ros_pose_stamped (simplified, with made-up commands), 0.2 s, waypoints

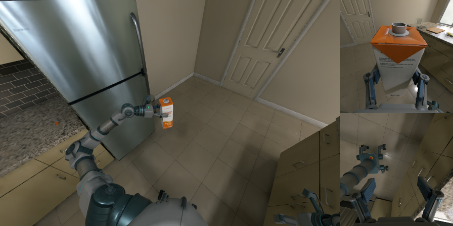R 209 -413 194, 0 -1 -100, 0 -100 1, 96. L 521 234 296, 57 -76 -30, -80 -60 1, 66. Base. Head 20 47. Camera 67 37 809, 64 23 -73, 34 -94 1
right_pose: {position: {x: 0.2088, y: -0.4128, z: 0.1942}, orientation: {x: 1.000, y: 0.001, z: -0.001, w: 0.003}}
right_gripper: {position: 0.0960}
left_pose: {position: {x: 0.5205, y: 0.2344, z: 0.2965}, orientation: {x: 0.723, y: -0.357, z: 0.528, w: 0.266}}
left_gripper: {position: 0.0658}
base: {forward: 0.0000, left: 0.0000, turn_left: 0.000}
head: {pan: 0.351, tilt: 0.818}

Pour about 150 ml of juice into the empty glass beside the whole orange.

right_pose: {position: {x: 0.2090, y: -0.4175, z: 0.1925}, orientation: {x: 1.000, y: 0.000, z: -0.001, w: 0.001}}
left_pose: {position: {x: 0.5203, y: 0.2293, z: 0.2988}, orientation: {x: 0.722, y: -0.357, z: 0.530, w: 0.266}}
left_gripper: {position: 0.0600}
base: {forward: 0.0187, left: -0.0154, turn_left: -0.080}
